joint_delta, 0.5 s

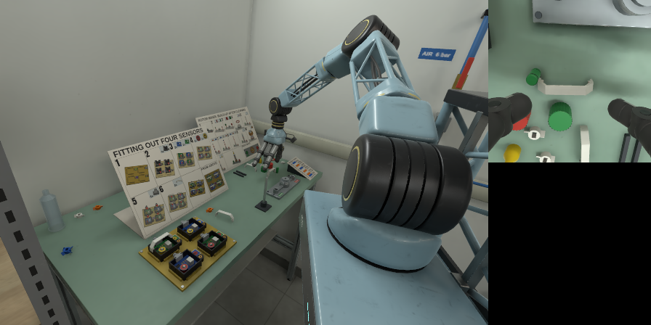R joints 97 62 36 81 -40 53 -113, 260 -750 78, 0 4 -100, 45 89 4, 75, tips 0 -50 175, 30 124 157, 0 49 178, -30 122 159. Torso joints 634. Base. Camera 250 362 584, 12 -89 -43, -98 -17 8

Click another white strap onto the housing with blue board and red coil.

R494514488498491479505513t500493501i500500500m500506501r500503497
